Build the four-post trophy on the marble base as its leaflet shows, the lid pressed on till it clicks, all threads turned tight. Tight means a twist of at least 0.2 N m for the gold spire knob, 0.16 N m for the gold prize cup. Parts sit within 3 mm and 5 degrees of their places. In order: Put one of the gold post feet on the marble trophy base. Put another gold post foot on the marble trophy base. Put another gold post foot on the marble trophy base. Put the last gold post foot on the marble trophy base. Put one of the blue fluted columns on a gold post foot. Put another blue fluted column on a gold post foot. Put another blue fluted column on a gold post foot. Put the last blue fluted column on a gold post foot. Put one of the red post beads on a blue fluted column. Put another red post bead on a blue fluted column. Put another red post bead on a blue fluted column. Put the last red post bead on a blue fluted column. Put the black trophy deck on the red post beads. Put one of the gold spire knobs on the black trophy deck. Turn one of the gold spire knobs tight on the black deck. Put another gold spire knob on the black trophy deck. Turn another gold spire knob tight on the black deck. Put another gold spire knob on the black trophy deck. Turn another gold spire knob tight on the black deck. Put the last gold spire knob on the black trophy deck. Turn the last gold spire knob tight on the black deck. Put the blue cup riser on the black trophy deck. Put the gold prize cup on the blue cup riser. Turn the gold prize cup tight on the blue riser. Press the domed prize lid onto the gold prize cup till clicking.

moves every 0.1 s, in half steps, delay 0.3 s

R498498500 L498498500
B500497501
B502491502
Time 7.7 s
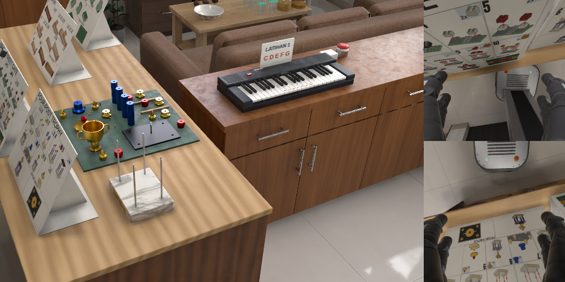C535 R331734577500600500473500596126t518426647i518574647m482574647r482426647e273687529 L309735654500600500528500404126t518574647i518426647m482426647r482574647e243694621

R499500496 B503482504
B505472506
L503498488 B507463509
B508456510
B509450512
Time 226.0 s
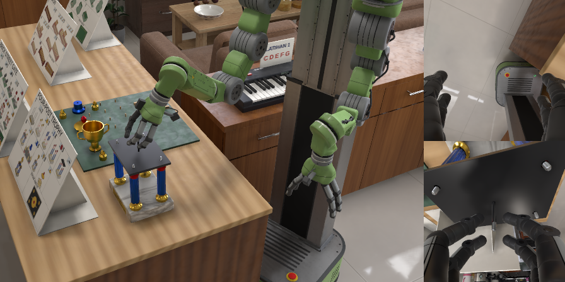C535 R447735582452586484530499405025t518479646i518520647m482520646r482479647e518721643 L584758545500600500422500562126t518574647i518426647m482426647r482574647e619717610

hold
R501468502
R499438506502498500500t500497500i500504500m500504500r500497500
R483434527505492497500t500493500i500508500m500508500r500493500
R465450551510488492500i500507500
R451488571511488490500
R444526581510488492500
R445544586510486492500
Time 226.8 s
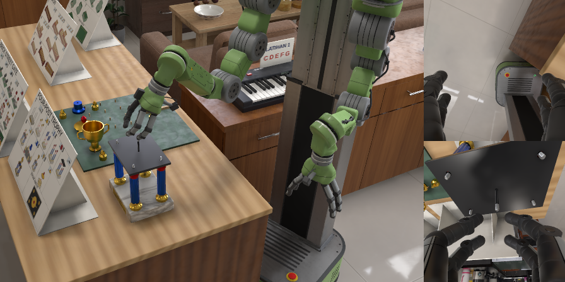C535 R444724586454587485534501406035t518475646i518525647m482525646r482475647e512716641 L584759545500600500422500562126t518574647i518426647m482426647r482574647e619717610

R447546586510486492500
R452544590510486492500
R462544592510486492500
R469544596510486492500
R475542597508484492500
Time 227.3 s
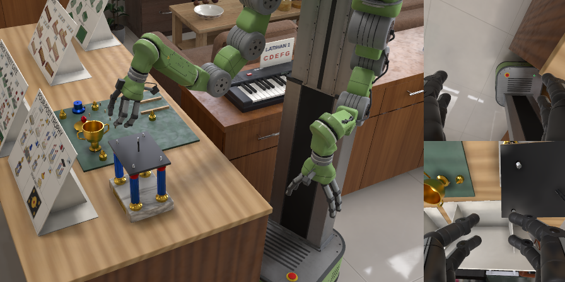C535 R430732608463592488546507412040t518472646i518528647m482528646r482472647e506717652 L584758545500600500422500562126t518574647i518426647m482426647r482574647e619717611

R483542601509484490500
R491542601511484490500
R501542601510484492500
R511540601508484492500
R522540598509484490500
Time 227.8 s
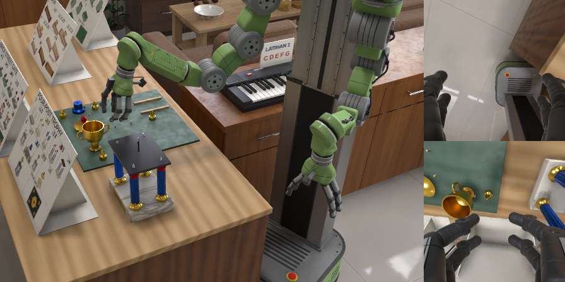C535 R422745635474596491560509421040t518472646i518528647m482528646r482472647e505719663 L584758545500600500422500562126t518574647i518426647m482426647r482574647e619717610

R529542597509482488500
R535542595509482488500
R542542592507484489500
R547542591507484489500
R549542589507482489500
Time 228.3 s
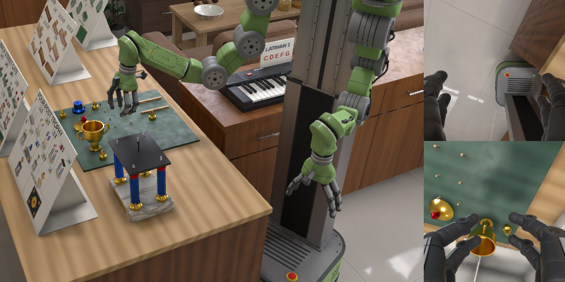C535 R427757662485599494573508433040t518472646i518528647m482528646r482472647e510722673 L584758545500600500422500562126t518574647i518426647m482426647r482574647e619717610

R552542586507482489500
R553540582507484489500
R546532566507486489500
R536522547504490493500
R519510525503494497500
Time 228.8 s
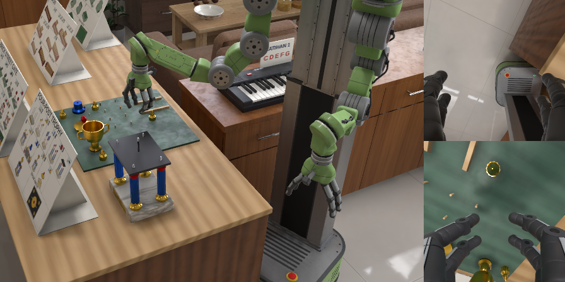C535 R440769687495600498584503446040t518472646i518528647m482528646r482472647e518725679 L584758545500600500422500562126t518574647i518426647m482426647r482574647e619717610

hold
R502498500
hold
R502502500
R501522502
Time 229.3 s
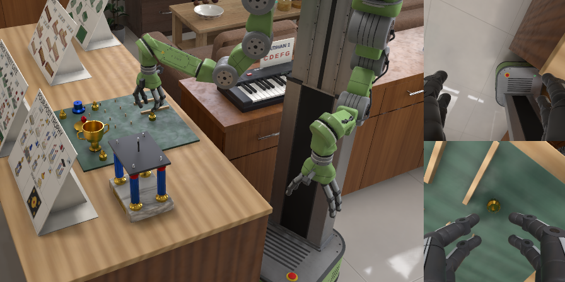C535 R446773696500600500588500452040t518472646i518528647m482528646r482472647e520726680 L584758545500600500422500562126t518574647i518426647m482426647r482574647e619717610

R501544502t500502500i500498500m500498500r500502500
R502552500t500503499i500495499m500495499r500505499
R502550500t500501500i500498500m500499500r500502500
R502540500t500503500i500494499m500495500r500506499
R504528501t500500501i500501501m500501501r500499501
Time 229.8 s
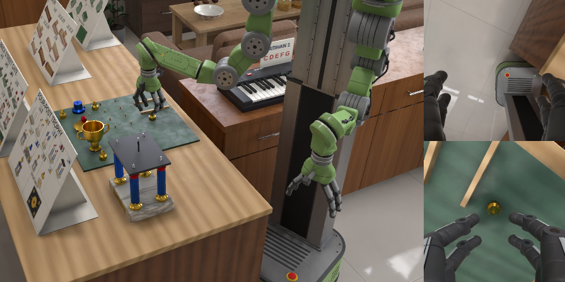C535 R447780696501600500588500452038t518473646i518527647m482528646r482473647e521727680 L584758545500600500422500562126t518574647i518426647m482426647r482574647e619717610

R501512502
hold
R502498500m500501500
Rt500503500i500496500m500497500r500504500
Rt500505500i500494500m500491500r500506500
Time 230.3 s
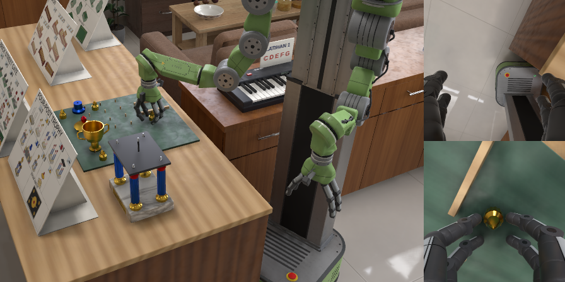C535 R446789696500600500588500452035t518475647i518525647m482526647r482475647e521728680 L583758545500600500422500562126t518574647i518426647m482426647r482574647e619717610

Rt500505500i500494500m500493500
Rt500505500i500494500m500495500r500506500
Rt500503500i500495500m500496500r500505500
Rt500505498i500491497m500493498r500508497
Rt500510496i500484493m500486494r500513494
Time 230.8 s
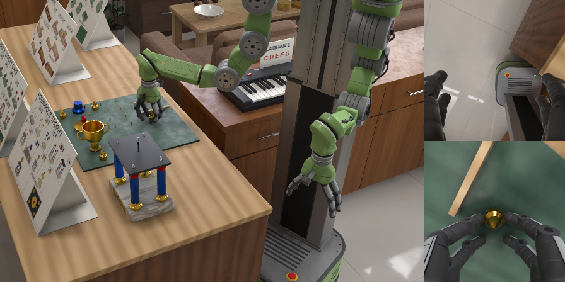C535 R446789696500600500588500452026t518479647i518520647m482519647r482480647e522728680 L583758545500600500422500562126t518574647i518426647m482426647r482574647e619717610

Rt500515494i500479491m500482492r500517492
Rm500487494
Rt500516494i500479492m500492497
hold
hold
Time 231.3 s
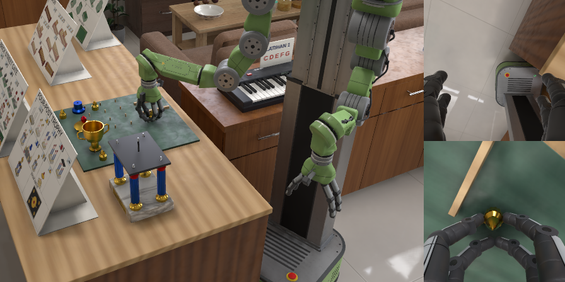C535 R446789696500600500588500452022t518480647i518518646m482506642r482494642e522728680 L583758545500600500422500562126t518574647i518426647m482426647r482574647e619717610

R502476500
R502454499500496500500
R502442484500478500500
R500436463498456500500
R494432439498444500500
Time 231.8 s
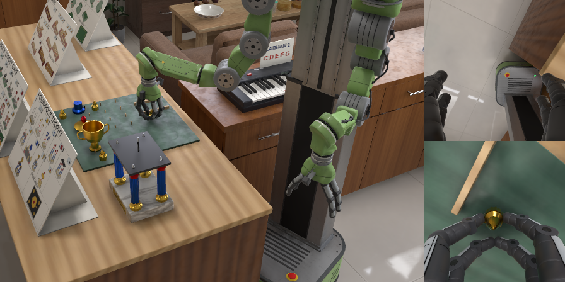C535 R446784696500600500588500453022t518481646i518518647m482506642r482494642e522728679 L583758545500600500422500562126t518574647i518426647m482426647r482574647e619717610

R490436422500438500500
R487438415500436500500
R489438413500434498500
R492440412499434498500
R496440413498432500500
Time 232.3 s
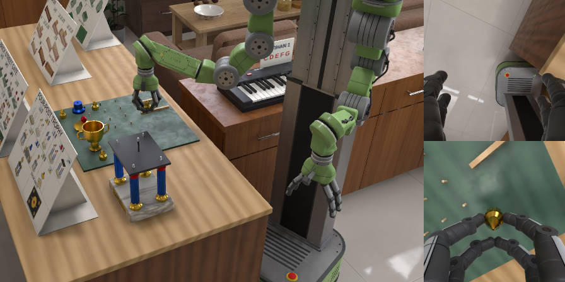C535 R444766679499600500600501502022t518481646i518518647m482506642r482494642e519723676 L584758545500600500422500562126t518574647i518426647m482426647r482574647e619717610

R500442412498430501500
R505444409498428500500
R507448407498428500500
R513452409500426500500
R517454409500426500500
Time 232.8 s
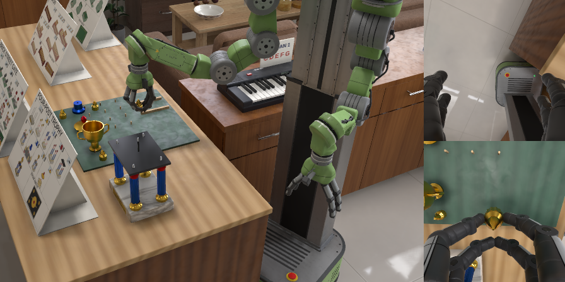C535 R443750654500600500578500563022t518481646i518518647m482506642r482494642e514713669 L584758545500600500422500562126t518574647i518426647m482426647r482574647e619717610

R519456408498426501500
R525462409498424501500
R529468412498424500500
R533472413498426500500
R535474414498426501500
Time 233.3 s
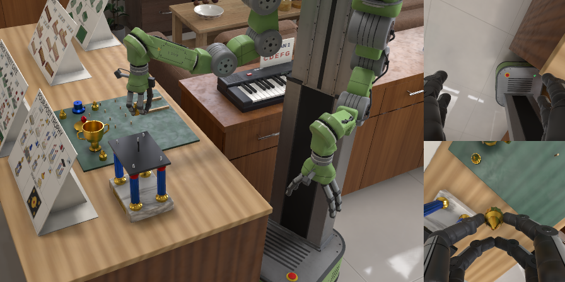C535 R447739628499600500517500599022t518481646i518518647m482506642r482494642e513702660 L584758545500600500422500562126t518574647i518426647m482426647r482574647e619717610

R540478415500426502500
R544484416500426500500
R547486414498424500500
R551490415498426501500
R551492413498426501500
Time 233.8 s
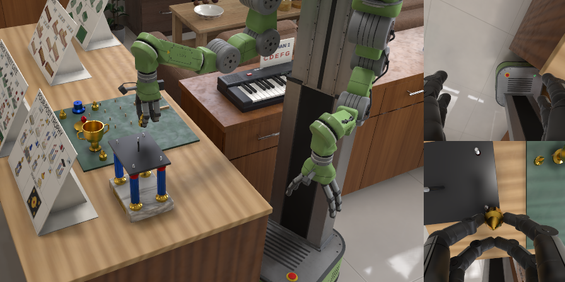C535 R457733604499600500448500585022t518481646i518518647m482506642r482494642e514695651 L584758545500600500422500562126t518574647i518426647m482426647r482574647e619717610

R548500419500430500500
R534516442500450500500
R520530468498472500500
R509522488496488501500
Re507470506
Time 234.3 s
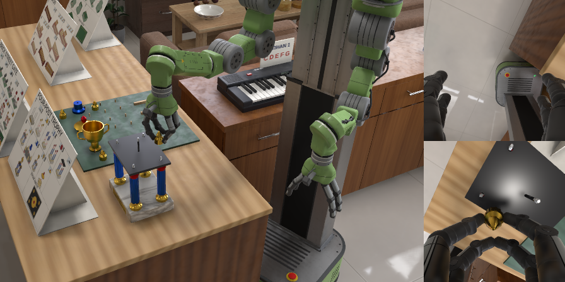C535 R470733582499600500407499537022t518481646i518518647m482506642r482494642e516691641 L584759545500600500422500562126t518574647i518426647m482426647r482574647e619717611

Re503464507
Re501460504
Re501460504
Re501460504
R500500502
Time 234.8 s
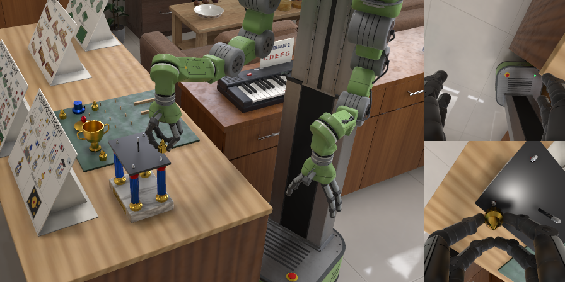C535 R471736580499600498405499532022t518481646i518518647m482506642r482494642e517693641 L584758545500600500422500562126t518574647i518426647m482426647r482574647e619717611

R500500502
Re501460502
Re501460502
hold
hold
R500500498
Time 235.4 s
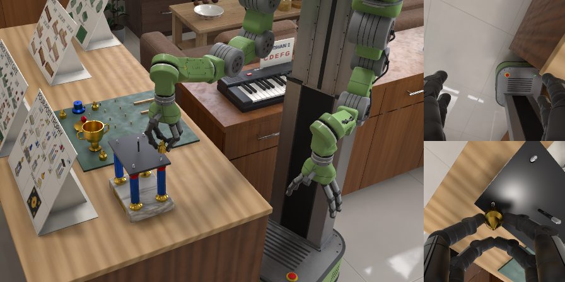C535 R470736580499600498405499532022t518481646i518518647m482506642r482494642e517693641 L584758545500600500422500562126t518574647i518426647m482426647r482574647e619717610

R499500496
R498500491500500498500
R498500491e494490490
R498498491e496488491
R499500494e497492493
R501502496e499494496 Le500502498
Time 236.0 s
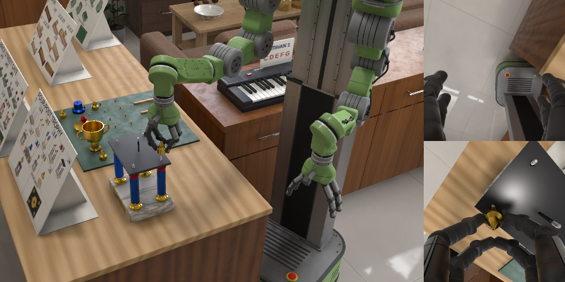C535 R470737578500600499405500532022t518481646i518518647m482506642r482494642e516692639 L584758545500600500422500562126t518574647i518426647m482426647r482574647e619717611

R502504500e500494500 Le499504498
R500506502e500498500
R501510502e500498500 Le499502498
R501510502
R501508502
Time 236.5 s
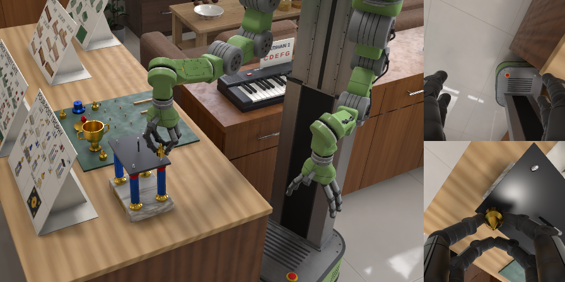C535 R469738577500600499405500532022t518481646i518518647m482506642r482494642e515690638 L584758545500600500422500562126t518574647i518426647m482426647r482574647e619717611

R501508502
R501508502
R501510502
R501508502
hold
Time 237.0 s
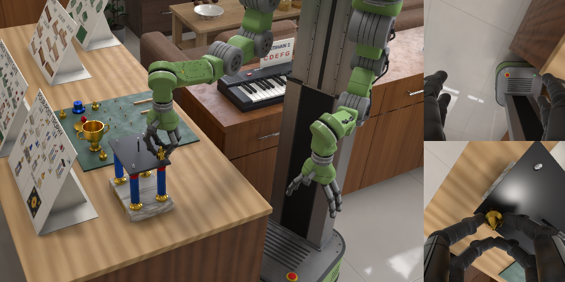C535 R469741577500600499405500532022t518481646i518518647m482506642r482494642e516691639 L584758545500600500422500562126t518574647i518426647m482426647r482574647e619718610

hold
R507500497500548500500
R512500493500598500500
R515500489500614500500
R511500486500616500500
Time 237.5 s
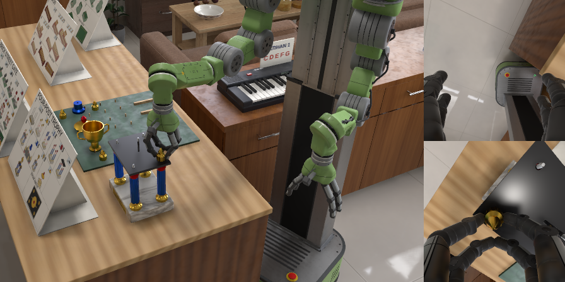C535 R470742577499600499411500545022t518481646i518518647m482506642r482494642e516693639 L584758545500600500422500562126t518574647i518426647m482426647r482574647e619718610

R508500485500616500500
R504500482500616500500
R500500484500616500500
R495500485500616500500
R491500486498616500500
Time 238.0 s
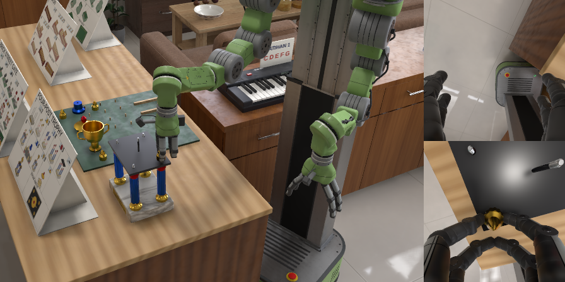C535 R472742573498600500500500600022t518481646i518519647m482506642r482494642e516697635 L584758545500600500422500562126t518574647i518426647m482426647r482574647e619718610

R489500487498616500500
R486500491500616500500
R483500494500616500500
R482500498498616500500
R481500502498614500500
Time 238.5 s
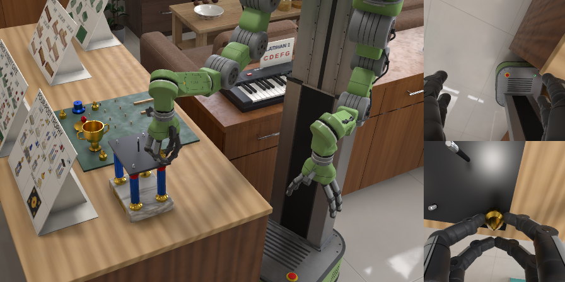C535 R470742569500600502589500545021t518482646i518519647m482506642r482494642e512700629 L584758545500600500422500562126t518574647i518426647m482426647r482574647e619718610

R482500506500616500500
R483500510500616500500
R487500513500616502500
R488498516500614502500
R492500519500616500500
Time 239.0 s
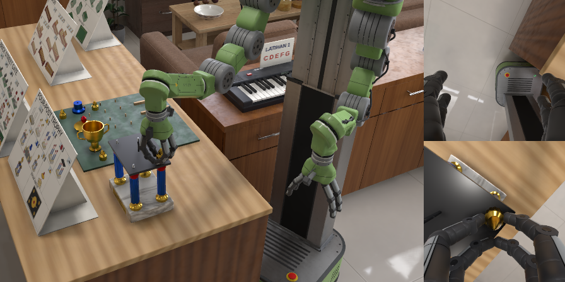C535 R465742569501600501580499440021t518482646i518519647m482506642r482494642e508702628 L584758545500600500422500562126t518574647i518426647m482426647r482574647e619718610

R495500519500616500500
R499498520500616500500
R504498519500616500500
R508500518500616500500
R513498515500616500500
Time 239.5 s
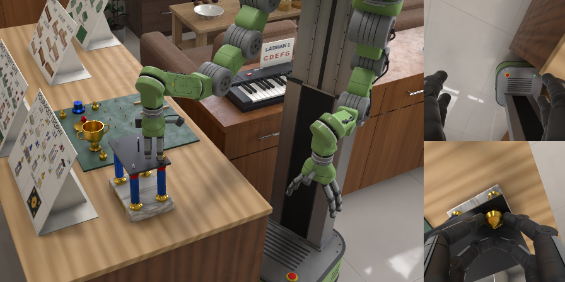C535 R464742574501600500483500402021t518481646i518518647m482506642r482494642e508707630 L584758545500600500422500562126t518574647i518426647m482426647r482574647e619718610

R515498514500616500500
R516498510500616500500
R517498506500616500500
R518498502500608500500
R510498500500568500500
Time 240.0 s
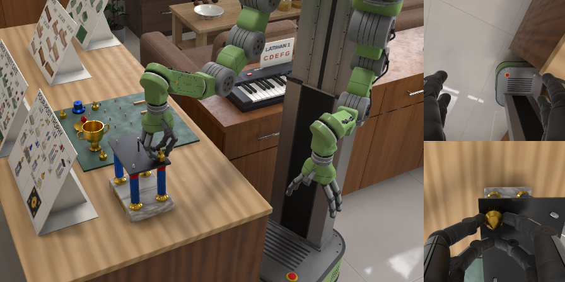C535 R467742577500600499404500471021t518481646i518518647m482506642r482494642e511708634 L584758545500600500422500562126t518574647i518426647m482426647r482574647e619718610

hold
hold
hold
hold
Rt500507498i500489497m500496499r500504499
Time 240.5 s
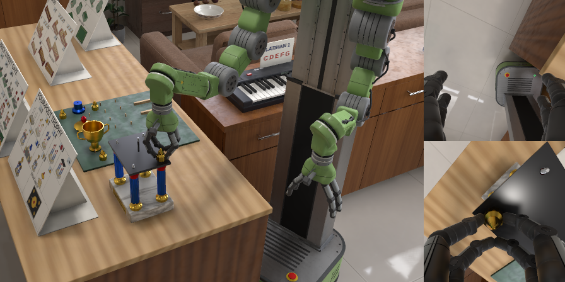C535 R469742577500600499403500523024t518479647i518519647m482507643r482493643e513708635 L584758545500600500422500562126t518574647i518426647m482426647r482574647e619718610

Rt500501500i500499500m500499500r500501500
Rt500499500i500501500m500501500r500499500
Rt500499500i500502500m500502500r500499500
Rt500498499i500502499m500502499r500498499
Ri500503500m500503500r500497500
Rt501496500i500504500m500511502r500490502
Rm500513503r500488503
Rt501498500m500512503r500489503
Rt500501500r500492502
R500498502500474500500m500504502
R491498502500428500500r500497501
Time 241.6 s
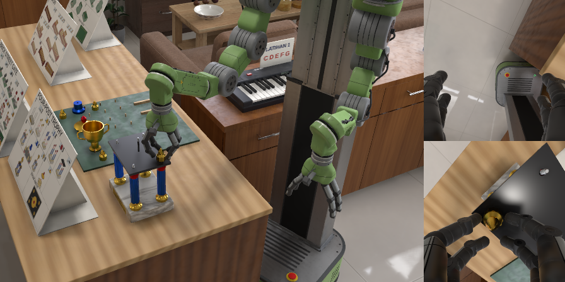C535 R469742577500600499403500522033t518475647i518524647m482519645r482481645e512708635 L584758545500600500422500562126t518574647i518426647m482426647r482574647e619718610

R484500500500396500500
R482500498500386500500m500501500
R485498494500384500500
R488498491498384500500
R491498488498384500500
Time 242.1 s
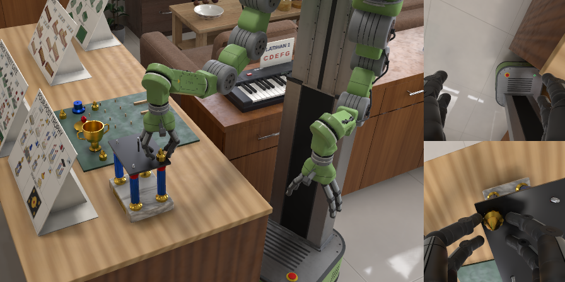C535 R466742577501600499411500455032t518476647i518524647m482524647r482476646e511705634 L584758545500600500422500562126t518574647i518426647m482426647r482574647e619718610

R495498485500384502500
R500496484500384502500
R504498484500384500500
R506498485500384500500
R509498486500384500500
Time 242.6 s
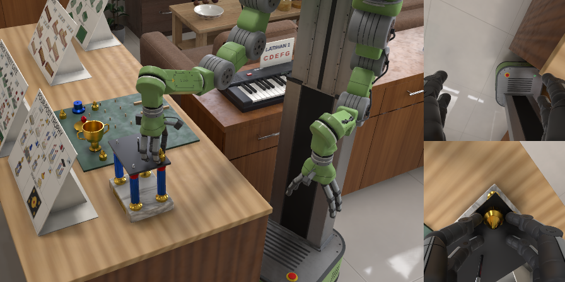C535 R463742573501600500501500400032t518476647i518524647m482524647r482476646e509699631 L584758545500600500422500562126t518574647i518426647m482426647r482574647e619718610

R513498489500386500500
R516498491498386500500
R517498496498384500500
R519500498500384500500
R520498503500384500500
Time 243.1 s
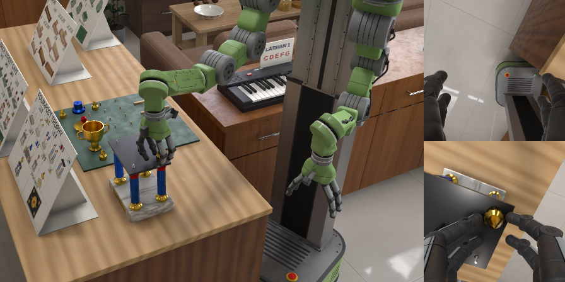C535 R466742569501600501590500455032t518476647i518524647m482524647r482476646e510694629 L584758545500600500422500562126t518574647i518426647m482426647r482574647e619718610

R519498506500384500500
R518498510500384500500
R515500514500384500500
R512500517500384500500
R508498518500384500500
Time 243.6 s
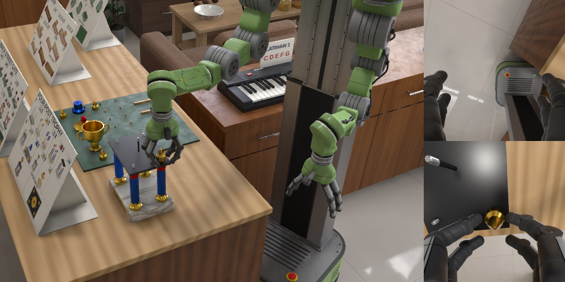C535 R471742569499600501580500560032t518476647i518524647m482524647r482476646e514691632 L584758545500600500422500562126t518574647i518426647m482426647r482574647e619718610

R504498519500384500500
R499498520500384500500
R497500520500386500500
R494500517500386500500
R490498516500384500500t500501500i500498499m500499500r500501500
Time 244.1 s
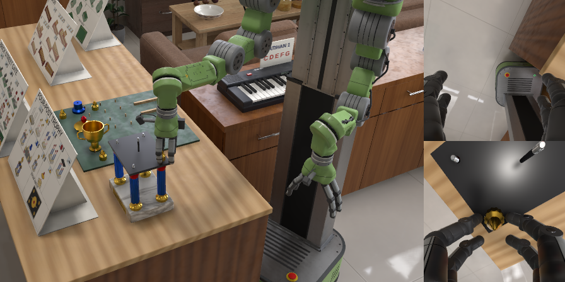C535 R472742574498600500481500598032t518476647i518524647m482524647r482476646e517688637 L584758545500600500422500562126t518574647i518426647m482426647r482574647e619718610

R487498513500384500500t500505499i500492498m500493499r500506499e493496504
R488498509500410500500t500502500i500497500m500498500r500502500e492506500
R495498505500458500500t500505500i500496500m500495500r500504500e495506497
R500498502500490500500t500499501i500497501m500496501r500503501
Rt500499500m500495500r500504500
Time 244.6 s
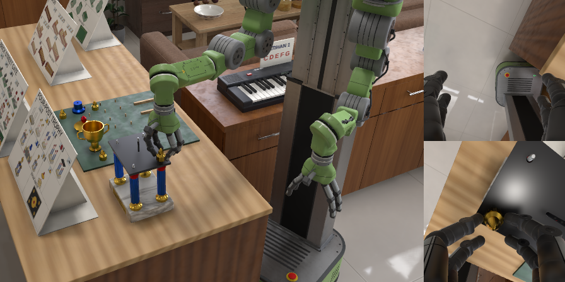C535 R469742577499600499406500535025t518479646i518519646m482520646r482480646e516686639 L584758545500600500422500562126t518574647i518426647m482426647r482574647e619718610

Rt500504499i500496499m500497499r500503499
Rt500510497i500489496m500490496r500509496
Rt500515495i500482492m500484493r500516493
R502498500i500481492m500485493r500515494
R506498499500526500500t500515494i500479491m500489495r500511495
